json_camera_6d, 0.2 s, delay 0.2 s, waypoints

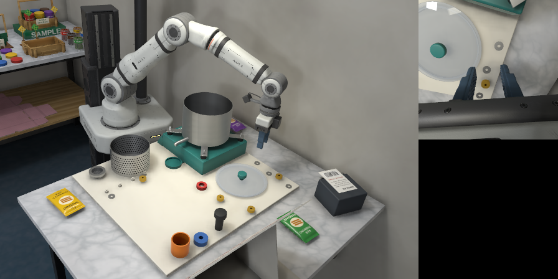R 189 9 1381, -10 83 55, 46 -45 76, 37. Base. Camera 872, 9 -83 -55
{"arm": {"position": [0.189, 0.009, 1.381], "rotation": [-0.884, -0.327, 0.335, 0.457, -0.454, 0.765], "gripper": 0.037}, "base": [0.000, 0.000, 0.000]}

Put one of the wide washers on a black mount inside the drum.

{"arm": {"position": [0.209, 0.056, 1.391], "rotation": [-0.970, -0.204, 0.132, 0.221, -0.518, 0.826], "gripper": 0.037}, "base": [0.000, 0.000, 0.000]}
